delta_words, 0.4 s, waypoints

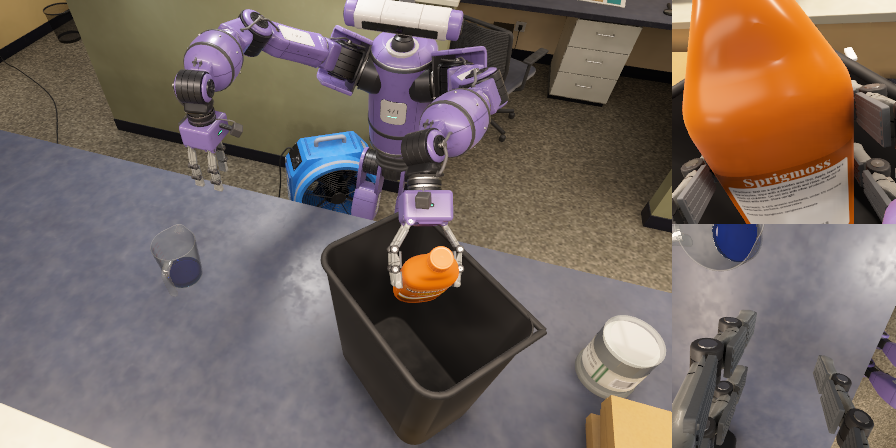R -311 802 922, 0 100 0, 33 0 94, 60. L 166 717 521, 0 63 -78, -100 0 0, 97. Camera 1124, 0 73 68, 100 0 0

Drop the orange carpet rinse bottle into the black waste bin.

R right 0 tipaway 0 L down 27 near 3 tipaway 3 close 10
